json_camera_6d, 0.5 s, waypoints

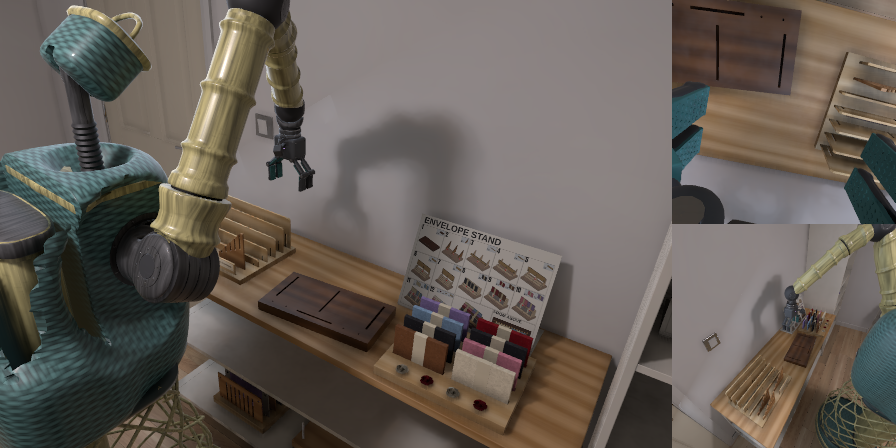R -137 -121 1518, -4 89 45, -77 -31 55, 112. Base. Camera 1744, 3 -89 -45
{"arm": {"position": [-0.137, -0.121, 1.518], "rotation": [-0.635, 0.329, -0.699, -0.771, -0.311, 0.555], "gripper": 0.112}, "base": [0.000, 0.000, 0.000]}

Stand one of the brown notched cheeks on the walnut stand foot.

{"arm": {"position": [-0.142, -0.123, 1.515], "rotation": [-0.635, 0.335, -0.696, -0.772, -0.309, 0.556], "gripper": 0.112}, "base": [-0.110, -0.010, 0.175]}
